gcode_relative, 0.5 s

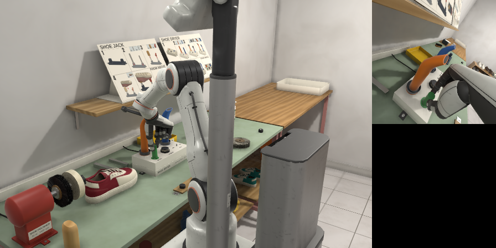R 639 -372 133, 9 -2 -100, 23 -97 4, 8, tips 22 46 176, 22 86 178, 10 64 89, -14 61 80, -31 59 72. Base. Camera -419 726 762, 59 -74 -32, -78 -62 0

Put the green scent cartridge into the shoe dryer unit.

G91 G1 X0.8 Y-0.2 Z-11.0 A-0.4 B0.5 C0.0 S0.0
